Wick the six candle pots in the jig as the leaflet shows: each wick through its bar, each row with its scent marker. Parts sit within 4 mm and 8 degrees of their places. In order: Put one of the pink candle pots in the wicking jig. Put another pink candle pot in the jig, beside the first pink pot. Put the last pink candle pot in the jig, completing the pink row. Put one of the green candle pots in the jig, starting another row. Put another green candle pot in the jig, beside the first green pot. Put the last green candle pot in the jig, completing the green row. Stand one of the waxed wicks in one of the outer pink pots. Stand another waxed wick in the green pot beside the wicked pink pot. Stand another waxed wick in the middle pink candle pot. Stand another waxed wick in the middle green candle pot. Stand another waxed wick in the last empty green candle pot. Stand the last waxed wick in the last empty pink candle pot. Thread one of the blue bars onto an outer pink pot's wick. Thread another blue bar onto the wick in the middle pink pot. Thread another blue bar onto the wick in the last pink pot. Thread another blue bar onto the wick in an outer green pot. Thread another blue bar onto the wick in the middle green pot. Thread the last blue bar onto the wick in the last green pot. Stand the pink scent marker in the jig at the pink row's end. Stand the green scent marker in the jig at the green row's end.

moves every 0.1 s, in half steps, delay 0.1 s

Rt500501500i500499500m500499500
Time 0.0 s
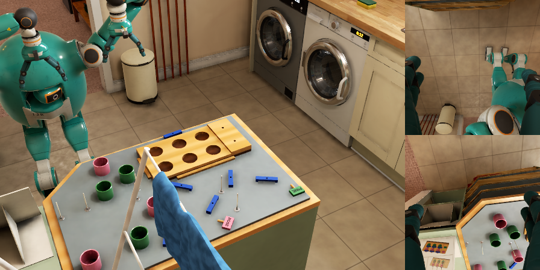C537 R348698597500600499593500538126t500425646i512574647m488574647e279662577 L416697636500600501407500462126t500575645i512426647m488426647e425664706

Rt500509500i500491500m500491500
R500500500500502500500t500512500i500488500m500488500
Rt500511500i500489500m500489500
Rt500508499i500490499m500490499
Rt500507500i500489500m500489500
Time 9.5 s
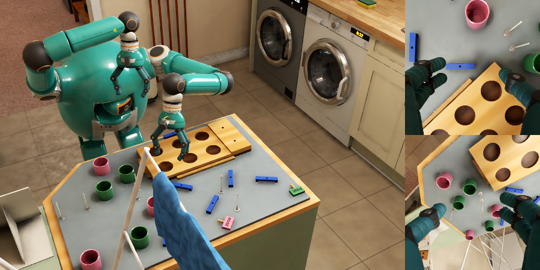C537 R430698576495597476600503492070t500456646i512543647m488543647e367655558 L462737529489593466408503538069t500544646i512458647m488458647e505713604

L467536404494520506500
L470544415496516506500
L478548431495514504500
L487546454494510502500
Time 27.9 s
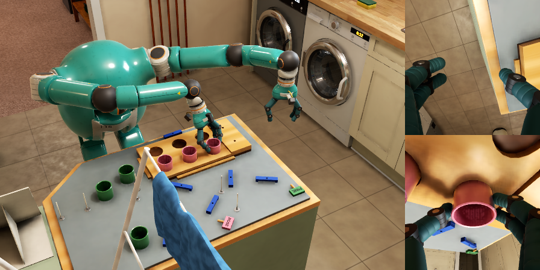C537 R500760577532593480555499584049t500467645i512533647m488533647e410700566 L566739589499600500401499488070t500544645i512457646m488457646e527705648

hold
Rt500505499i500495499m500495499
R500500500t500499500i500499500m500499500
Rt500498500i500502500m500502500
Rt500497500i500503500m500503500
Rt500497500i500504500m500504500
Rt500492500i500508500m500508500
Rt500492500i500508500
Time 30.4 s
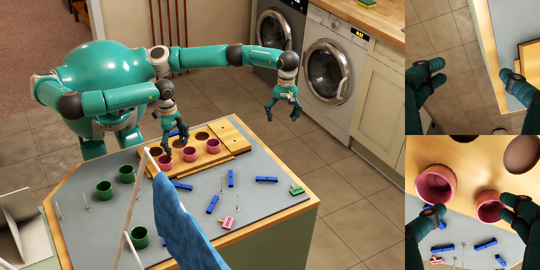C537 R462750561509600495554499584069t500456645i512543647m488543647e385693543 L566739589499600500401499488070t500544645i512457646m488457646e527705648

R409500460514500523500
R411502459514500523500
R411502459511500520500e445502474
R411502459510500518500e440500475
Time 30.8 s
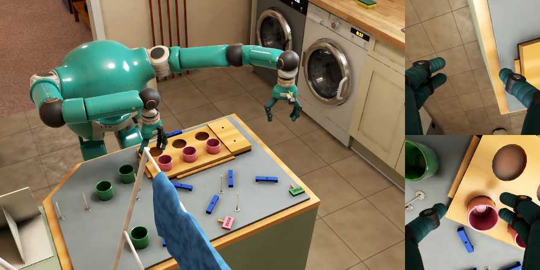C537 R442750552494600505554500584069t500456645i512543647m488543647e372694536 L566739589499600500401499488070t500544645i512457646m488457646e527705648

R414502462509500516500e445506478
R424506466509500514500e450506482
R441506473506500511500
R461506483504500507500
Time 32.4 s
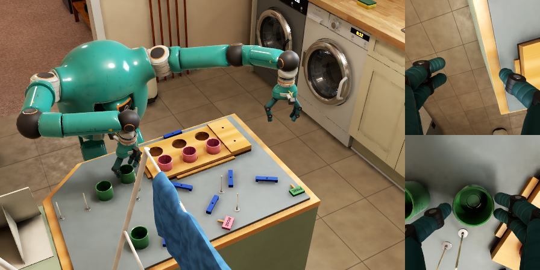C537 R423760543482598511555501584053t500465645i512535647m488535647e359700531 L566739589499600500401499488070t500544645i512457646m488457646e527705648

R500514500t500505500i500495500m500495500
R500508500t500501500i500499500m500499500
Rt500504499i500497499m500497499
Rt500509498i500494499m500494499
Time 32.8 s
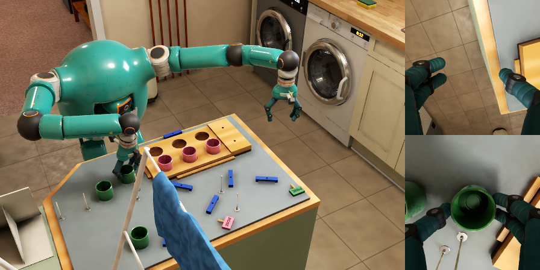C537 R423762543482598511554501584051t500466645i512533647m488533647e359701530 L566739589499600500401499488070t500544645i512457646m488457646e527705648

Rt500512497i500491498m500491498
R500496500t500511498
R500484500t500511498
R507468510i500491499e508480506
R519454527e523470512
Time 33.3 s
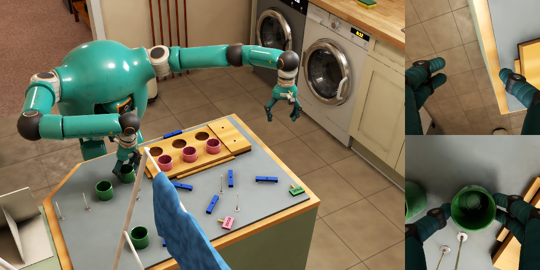C537 R423760544482598511555501584049t500467645i512532646m488533646e359700531 L566739589499600500401499488070t500544645i512457646m488457646e527705648

R534458548e538476515
R549472568e557486520
R559486580e569488526
R561498583e573490531
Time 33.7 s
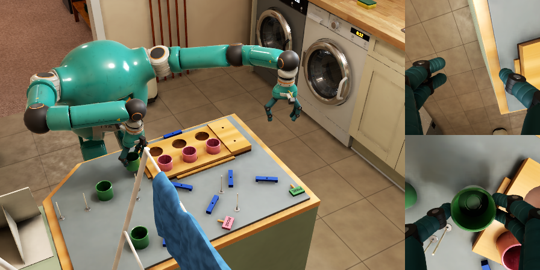C537 R431753555482598511554501584049t500467645i512532647m488533646e370696535 L566739589500600500401500488070t500544645i512457646m488457646e527705648

R557498578502500499500
R549500568
R538500553
R526500536
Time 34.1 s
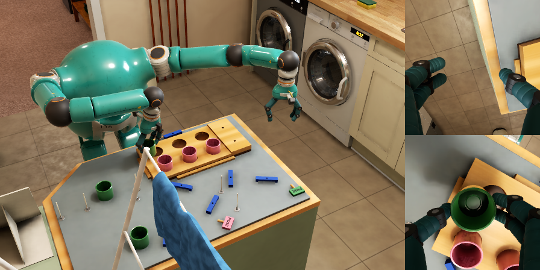C537 R443753571482598511554500584049t500467645i512532647m488533646e383695541 L566739589499600500401499488070t500544645i512457646m488457646e527705648

R515500520
hold
hold
hold
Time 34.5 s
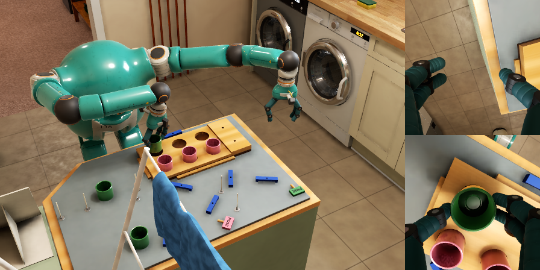C537 R446753575482598511554500584049t500467645i512532647m488533646e386695543 L566739589499600500401499488070t500544645i512457646m488457646e527705648

R499506498
R501512497
R501514497
R500514500
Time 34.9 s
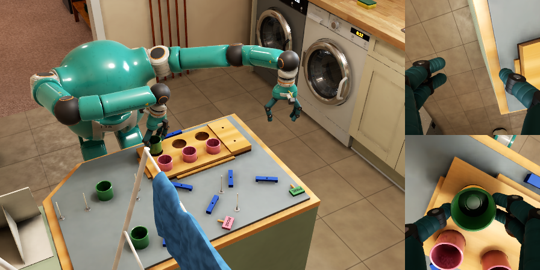C537 R446754575482598512554500584049t500467645i512532647m488533646e386697542 L566739589499600500401499488070t500544645i512457646m488457646e527705648

R500514500
R500514500
R499514498
R500514500
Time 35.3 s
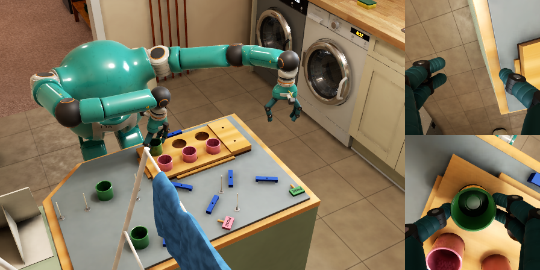C537 R446758575482598511554500584049t500467645i512532647m488533646e386698542 L566739589499600500401499488070t500544645i512457646m488457646e527705648

R500510500
hold
hold
Rt500508499i500493499m500494500
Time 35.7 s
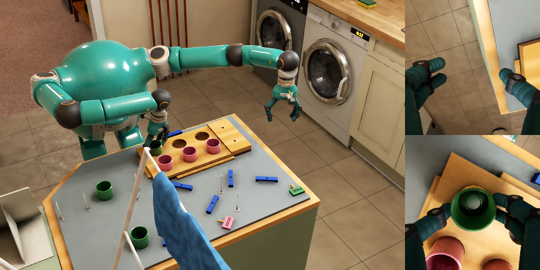C537 R446759575482598511554500584051t500466645i512534647m488534647e386699542 L566739589499600500401499488070t500544645i512457646m488457646e527705648

Rt500503500i500498500m500498500
Rt500499500i500501500m500501500
Rt500498500i500502500m500502500
Rt500497500i500503500m500503500
Rt500496500i500504500m500504500
Rt500491500i500509500m500509500
Rm500507500
hold
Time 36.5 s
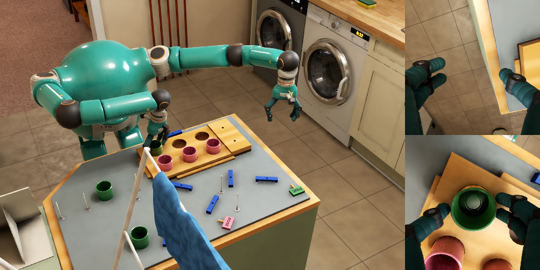C537 R446759574482598511554500584066t500458645i512541647m488541647e386699542 L566739589499600500401499488070t500544645i512457646m488457646e527705648

Ri500502500
hold
R500494500e499488503
R500484500
R500462500
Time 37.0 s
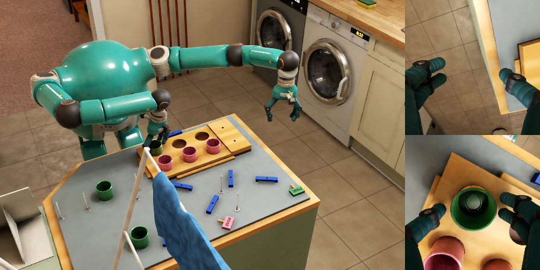C537 R446758574483598511554500584070t500456645i512543647m488542647e386697542 L566739589499600500401499488070t500544645i512457646m488457646e527705648

R497446497500502500500
R482456476500512500500
R464478455498526501500
R450492436497540499500
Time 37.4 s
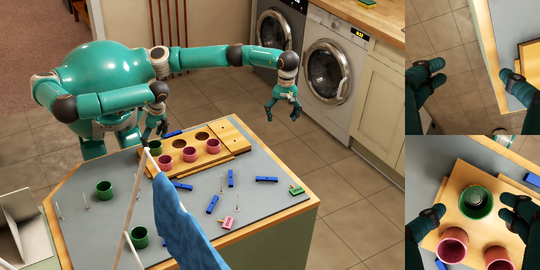C537 R443749571483598512560500580070t500456645i512543647m488542647e380693540 L566739589499600500401499488070t500544645i512457646m488457646e527705648

R444498430497548497500e415490464
R443500428497552497500e415488471
R447500433497554499500
R448502435498556501500
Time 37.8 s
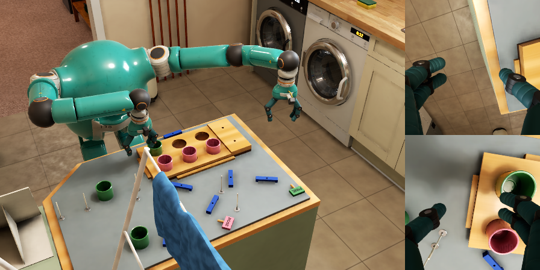C537 R432749556491598515584500554070t500456645i512543647m488542647e362692533 L566739589499600500401499488070t500544645i512457646m488457646e527705648

R450502436500556500500
R450502436500556500500
R449502434502556499500e427500494
R446502431502554499500e428500498
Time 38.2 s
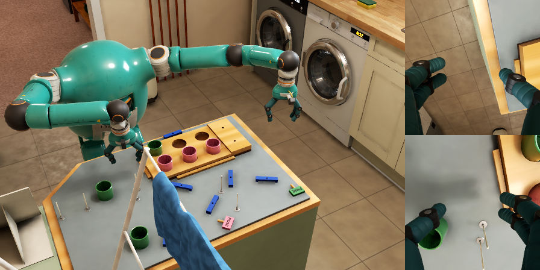C537 R421749543498599517599500514070t500456645i512543647m488542647e345692531 L566739589499600500401499488070t500544645i512457646m488457646e527705648

R446502429503552501500e431502501
R449504434504546501500e442506502
R456504443504536501500e455502504
R468506458503524501500e470502503
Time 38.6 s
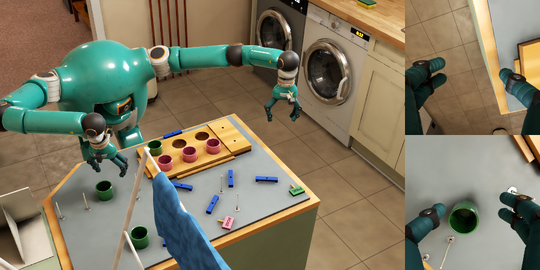C537 R410750528505598520598500478070t500456645i512543647m488542647e332693532 L566739589499600500401499488070t500544645i512457646m488457646e527705648

R479506473500514500500
R490504489500506500500
hold
hold
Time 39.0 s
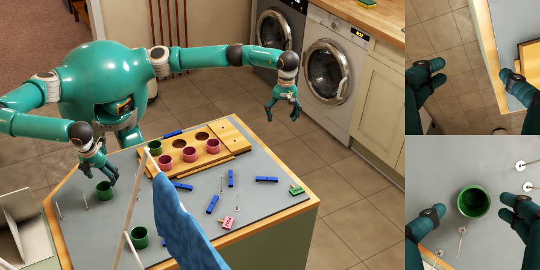C537 R406751523507598520595500469070t500456645i512543647m488542647e330694532 L566739589499600500401499488070t500544645i512457646m488457646e527705648

R502514499t500504500i500496500m500496500
R501528497t500505500i500495500m500495500
R499538498t500505500
R500538500t500505500i500495500m500495500
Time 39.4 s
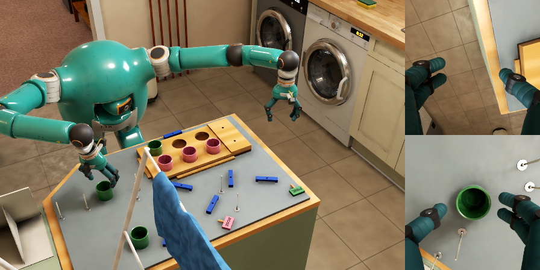C537 R406755523506598520595500469063t500459645i512540647m488539647e330696531 L566739589499600500401499488070t500544645i512457646m488457646e527705648

R500534500t500505500i500495500m500495500
R500528500t500505500i500495500m500495500
R500520500t500505500i500495500m500495500
R500512500t500505500i500495500m500495500
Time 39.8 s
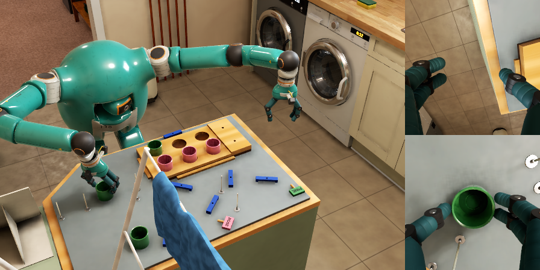C537 R406762523506598520595500469053t500465645i512535647m488534647e330698531 L566739589499600500401499488070t500544645i512457646m488457646e527705648

Rt500499500i500498500m500499500
Rt500504499i500497499m500497499
Rt500508499i500494499m500494499
R498500501t500513497i500491498m500492498
R500490500t500512498m500492499
R503474501500502500500m500491499
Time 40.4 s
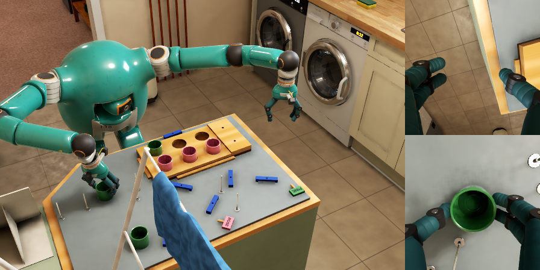C537 R406762523506598520595500469049t500467645i512533647m488533646e330699531 L566739589499600500401499488070t500544645i512457646m488457646e527705648

R509452510i500491499
R519436521500504500500e514468506
R538432538498506501500i500491498e527464506
R553440554500506500500e542466505
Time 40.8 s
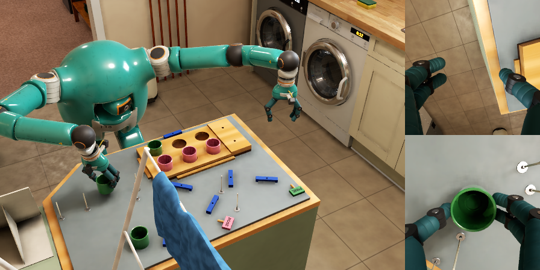C537 R409751526507598519594500467049t500467645i512533647m488533647e333693532 L566739589500600500401499488070t500544645i512457646m488457646e527705648

R566456567500508500500e554474504
R571468572500508500500e563476505
R572478573500508500500e566476508
R573488575500510500500
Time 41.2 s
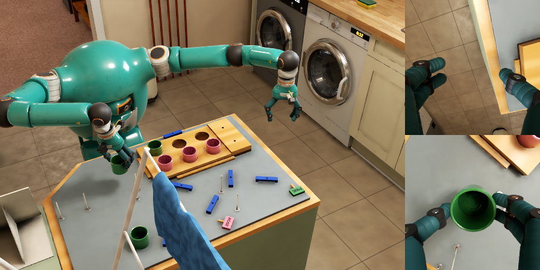C537 R423743540508598518592500462049t500467645i512533646m488532647e346687533 L566739589500600500401500488070t500544645i512457646m488457646e527705648

R573494577502510499500
R573496575502508499500
R573498575500508500500e576486522
R575502575500510500500e576484528
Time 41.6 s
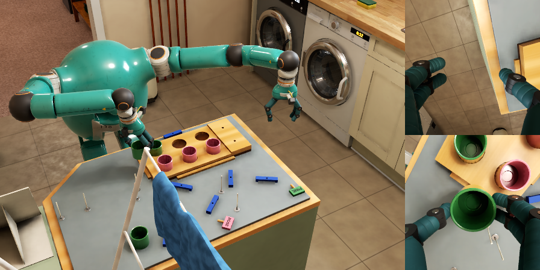C537 R439741557509598519590501455049t500467645i512533646m488532647e362685536 L566739589500600500401500488070t500544645i512457646m488457646e527705648

R573506575499510498500e579490531
R573510575499508498500e576494534
R572514573499508498500
R569520570502508499500
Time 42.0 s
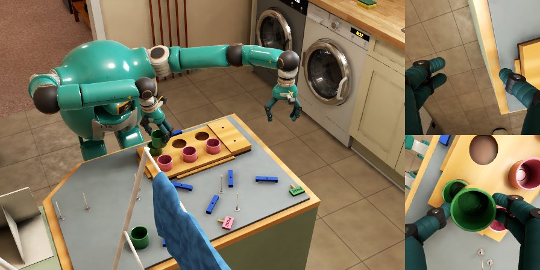C537 R455743573510598517586500449049t500467645i512532646m488532647e379683544 L566739589500600500401500488070t500544645i512457646m488457646e527705648

R559530561502506499500
R544536547500504500500
R526534527499502498500
R513526513499502498500e513508506
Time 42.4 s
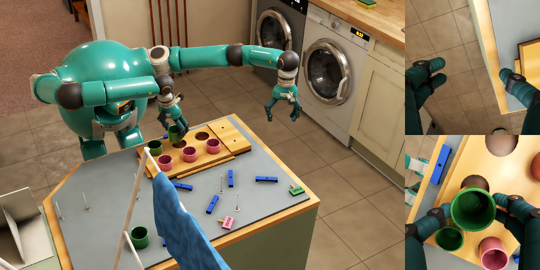C537 R467750585510598518584501446049t500467645i512532646m488532647e391687550 L566739589499600500401499488070t500544645i512457646m488457646e527705648

R503516503e503500503
hold
hold
R500498500
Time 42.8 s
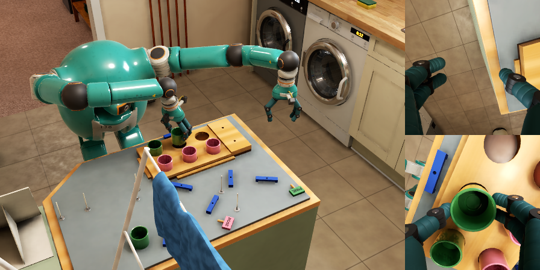C537 R468753586511598517584500445049t500467645i512532646m488532647e391687550 L566739589499600500401499488070t500544645i512457646m488457646e527705648

hold
R501508502498500501500
R503514503496500501500
R501516504496500501500
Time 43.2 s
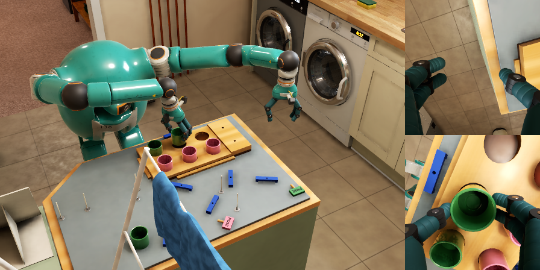C537 R468754586511598516584500445049t500467645i512532646m488532647e392687551 L566739589499600500401499488070t500544645i512457646m488457646e527705648

R501512502
R500512500
R499514498
R500516500
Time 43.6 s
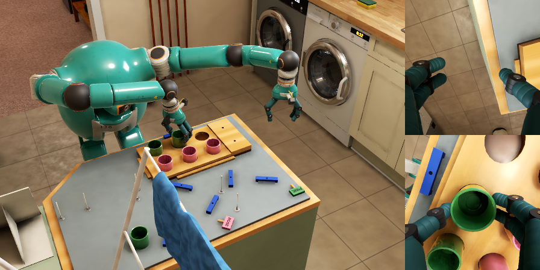C537 R468757586510598515584499445049t500467645i512532646m488532647e393689551 L566739589499600500401499488070t500544645i512457646m488457646e527705648

R500516500
hold
hold
R500500500
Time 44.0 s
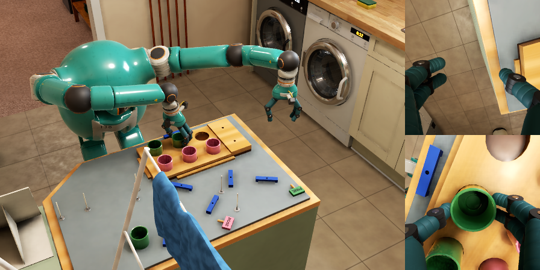C537 R468759586510598515584500445054t500464646i512535647m488535647e393690550 L566739589499600500401499488070t500544645i512457646m488457646e527705648

hold
Rt500509498i500494499m500493499
Rt500503500i500498500m500498500
Rt500499500i500501500m500501500
Rt500498500i500502500m500502500
Rt500497500i500503500m500503500
Rt500496500i500504500m500504500
Rt500491500i500508500m500509500
Rt500493500
hold
Rt500498500m500502500
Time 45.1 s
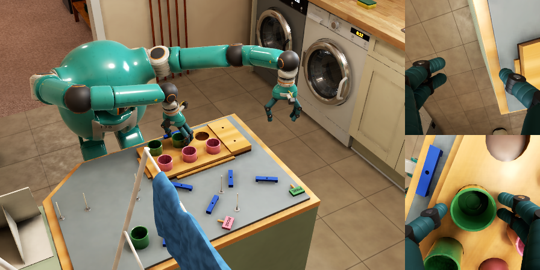C537 R468759586510598515584500445069t500457646i512542647m488543647e393690550 L566739589499600500401499488070t500544645i512457646m488457646e527705648

R500498500
R500494500
R500486500
R500464500
R498446494501502502500
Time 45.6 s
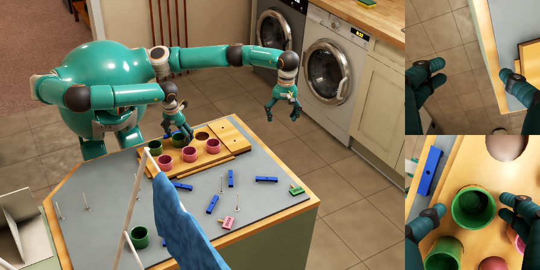C537 R468757586510598515584499445070t500456646i512542647m488543647e393688551 L566739589499600500401499488070t500544645i512457646m488457646e527705648

R494454468498508501500e480474496
R486478437498518501500e467480483
R480494412497528499500
R475500397496534499500
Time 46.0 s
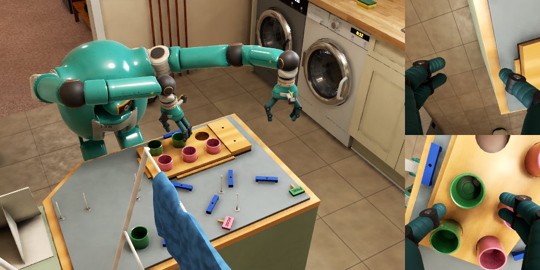C537 R466749577511598513578499438070t500456646i512542647m488543647e386684547 L566739589499600500401499488070t500544645i512457646m488457646e527705648

R474500393496540499500
R476500394495544497500
R476500394496546495500e455494479
R474500393496548495500e455490483
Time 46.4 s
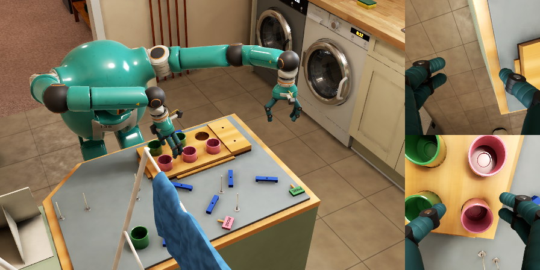C537 R461749554516598506556496417070t500456646i512542647m488543647e376684541 L566739589499600500401499488070t500544645i512457646m488457646e527705648

R474500393496550493500
R476500394498550492500
R476500394499550492500
R476500392499550490500
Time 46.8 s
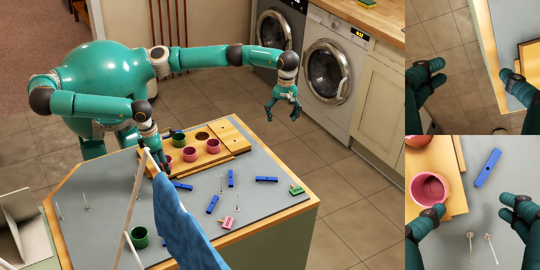C537 R455749531522597497521493403070t500456646i512542647m488543647e367684538 L566739589499600500401499488070t500544645i512457646m488457646e527705648

R474502395498550488500
R474502395500548487500e476504491
R476502394500546487500
R478500392500544487500
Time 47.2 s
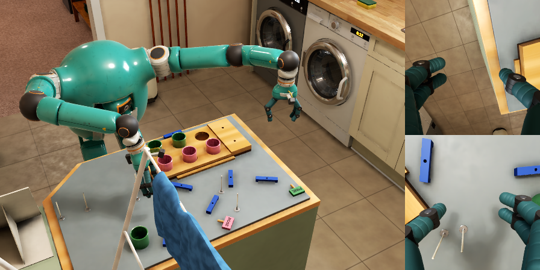C537 R450749507528595488484493402070t500456646i512542647m488543647e362686535 L566739589499600500401499488070t500544645i512457646m488457646e527705648

R476502394502542487500
R474502395502538487500
R478504404501530489500
R482504419499524492500
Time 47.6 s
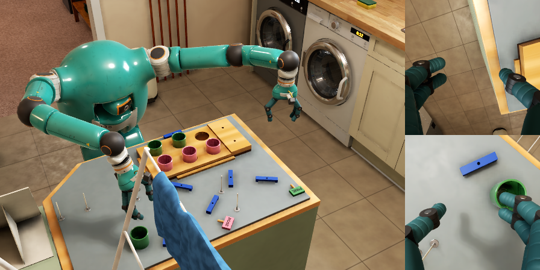C537 R444750484532593481455498411070t500456646i512542647m488543647e361693533 L566739589499600500401499488070t500544645i512457646m488457646e527705648

R488506443500516494500
R493506465499510496500
R496502482
R500500494499502498500
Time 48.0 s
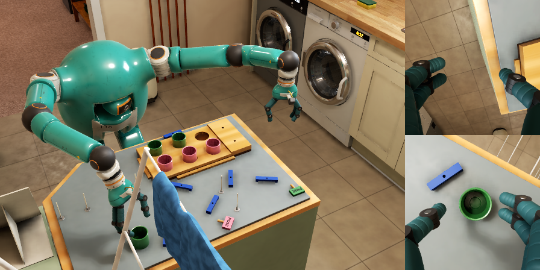C537 R442751473534592478446500416070t500456646i512542647m488543647e363696533 L566739589500600500401499488070t500544645i512457646m488457646e527705648

hold
hold
R501514502t500504500i500496500m500496500
R501528504t500505500i500495500m500495500e499504498
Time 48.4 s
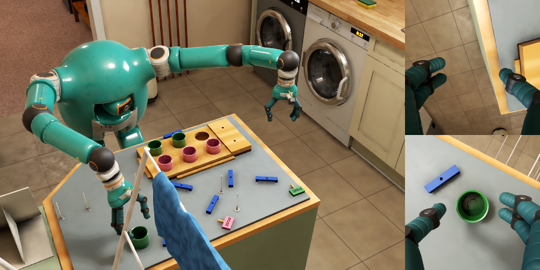C537 R442751473534591478445500416070t500456646i512542647m488543647e363697532 L566739589499600500401499488070t500544645i512457646m488457646e527705648

R501538504
R501538502t500505500i500495500m500495500
R500538500t500505500i500495500m500495500
R500530500t500505500i500495500m500495500
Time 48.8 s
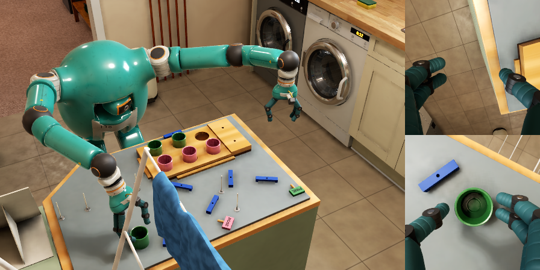C537 R442759473534591478445500416059t500462646i512537647m488537647e363700532 L566739589499600500401499488070t500544645i512457646m488457646e527705648

R501518502t500505500i500495500m500495500
R501510502t500505500i500495500m500495500
R500506500t500501500i500499500m500499500
R500506500t500505499i500496499m500496499
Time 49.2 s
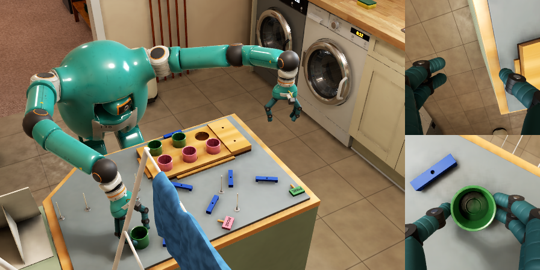C537 R442762473534591478445500416051t500466646i512534647m488534647e363701531 L566739589499600500401499488070t500544645i512457646m488457646e527705648

Rt500509498i500493499m500493499
R500502500t500512497i500491498m500491498
R501490502
R501474504501498502500i500491498m500490498
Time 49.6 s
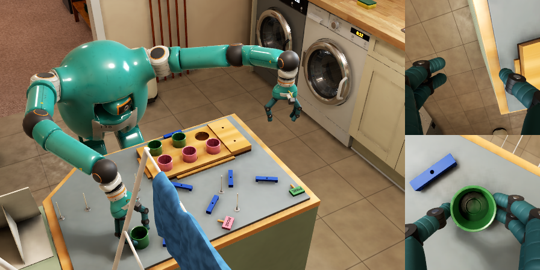C537 R442762474534591478445500416050t500467645i512533646m488533647e363701532 L566739589499600500401499488070t500544645i512457646m488457646e527705648

R505450515501494502500t500511498
R512434532501488502500
R523434558501484502500e495452512
R531444583501482504500e496450514
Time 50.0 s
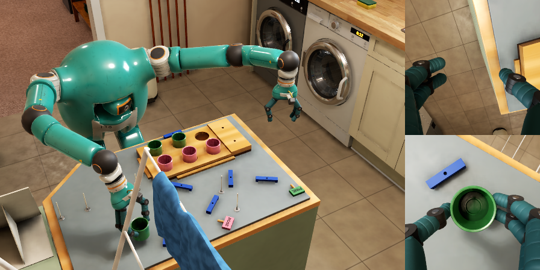C537 R444751479534592480451500413049t500467645i512533646m488533646e362694533 L566739589499600500401499488070t500544645i512457646m488457646e527705648

R535458596501480504500e498456513
R539468601501478504500
R539480603501476504500
R540488605503474503500
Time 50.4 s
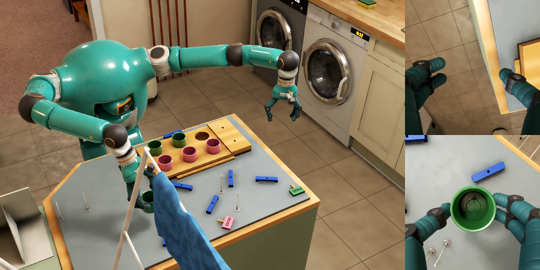C537 R452743500534593486465499406049t500467645i512533646m488533646e363686536 L566739589499600500401499488070t500544645i512457646m488457646e527705648

R539492603503474501500
R539494603503474501500e521484514
R540496605503472501500e526484517
R541498607503470501500e531488517
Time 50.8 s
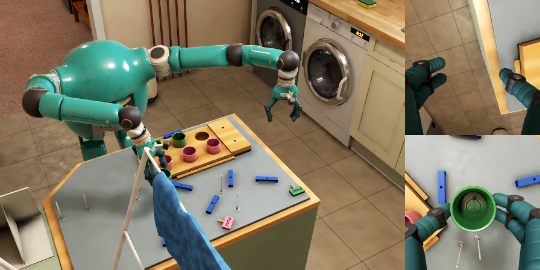C537 R461742522535593494484499401049t500467645i512533646m488533646e367682539 L566739589499600500401499488070t500544645i512457646m488457646e527705648

R540498605502472499500
R539500603502472499500
R539500603502472499500
R540500605501472497500
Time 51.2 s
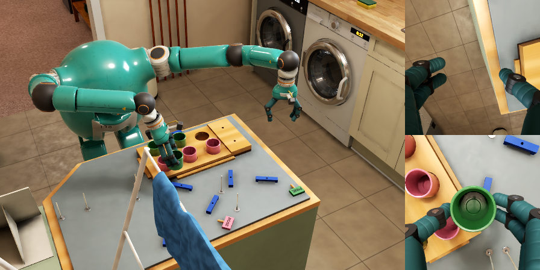C537 R470741545535593502505500400049t500467645i512533646m488533646e375682542 L566739589500600500401499488070t500544645i512457646m488457646e527705648

R540502605501474497500e544496526
R538504605501474497500e547498529
R538506605501474497500e548502531
R539510603501476497500e551506534
